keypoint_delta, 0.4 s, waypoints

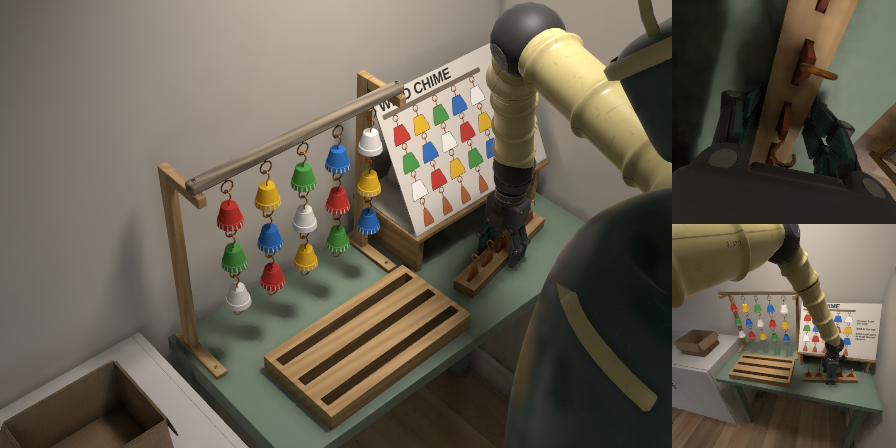R 372 1380 1502, 1 100 -1, 78 -1 -63, 66. Camera 1403, 0 66 75, 100 -1 0

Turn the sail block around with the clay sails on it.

R500500501522500482478501517
